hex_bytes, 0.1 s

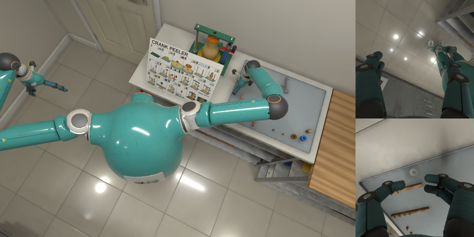R 365 1065 523, 0 100 0, 64 0 77, 35, tips 0 -27 129, 12 26 131, -12 25 131. L -620 854 409, 0 100 0, 100 0 9, 126, tips 0 75 145, 12 -74 147, -12 -74 147. Base. Camera 1131, 0 95 30, 100 0 0

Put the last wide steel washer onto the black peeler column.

7F87FC8147FE8027DCB8A800800800800800800800800800800800800800800800000800800800800800800800800800800800800
